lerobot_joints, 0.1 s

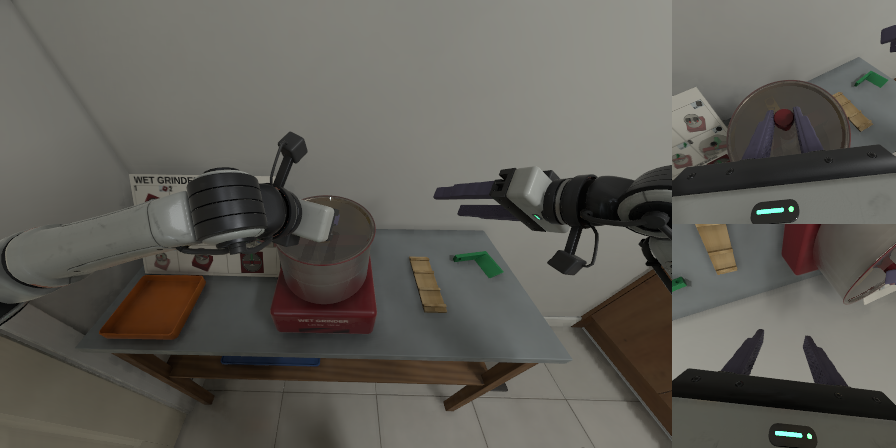R joints 3 56 19 133 -117 72 54, 494 -315 301, 79 27 -54, 10 82 56, 70. L joints 79 25 -75 120 -138 79 61, 507 -44 286, 66 -41 -63, -53 -85 0, 33. Torso joints 363. Base. Camera 153 -13 579, 74 -11 -66, -15 -99 0
{"right_j1.pos": 3.5, "right_j2.pos": 56.1, "right_j3.pos": 18.7, "right_j4.pos": 133.2, "right_j5.pos": -116.6, "right_j6.pos": 72.3, "right_j7.pos": 54.4, "right_grip.pos": 54, "left_j1.pos": 78.7, "left_j2.pos": 24.7, "left_j3.pos": -74.5, "left_j4.pos": 120.2, "left_j5.pos": -138.0, "left_j6.pos": 78.5, "left_j7.pos": 60.6, "left_grip.pos": 26, "t1.pos": 362.6, "forward.pos": 0.0, "left.pos": 0.0, "turn_left.pos": 0.0}

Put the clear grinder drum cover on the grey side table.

{"right_j1.pos": 3.4, "right_j2.pos": 56.1, "right_j3.pos": 18.7, "right_j4.pos": 133.2, "right_j5.pos": -116.6, "right_j6.pos": 72.3, "right_j7.pos": 54.3, "right_grip.pos": 54, "left_j1.pos": 79.0, "left_j2.pos": 24.7, "left_j3.pos": -74.3, "left_j4.pos": 120.2, "left_j5.pos": -137.6, "left_j6.pos": 78.6, "left_j7.pos": 60.5, "left_grip.pos": 16, "t1.pos": 362.6, "forward.pos": -0.1, "left.pos": 0.0, "turn_left.pos": 0.0}
